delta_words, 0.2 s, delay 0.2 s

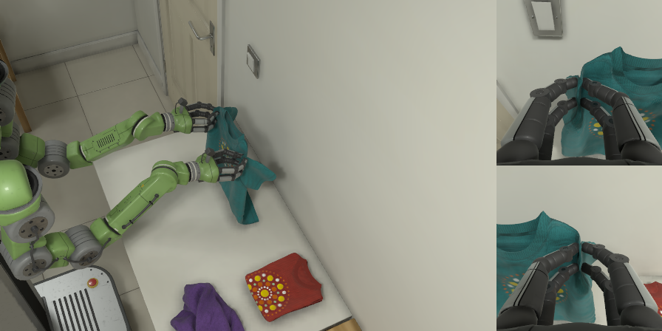R 37 1341 1038, 88 22 42, 43 0 -90, 0, tips 18 -6 147, 18 10 148, -18 9 148, -18 -8 147. L -55 1341 1231, 88 22 41, 42 0 -91, 1, tips 18 8 147, 18 -9 147, -18 -8 147, -18 8 147. Base. Camera 1658, 4 79 61, 100 -5 0

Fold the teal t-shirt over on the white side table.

R left 32 down 31 near 15 tipright 1 close 1t500532478i500456468m500457468r500542468 L left 32 down 31 near 15 tipright 1 close 1t500471481i500542470m500542469r500458469
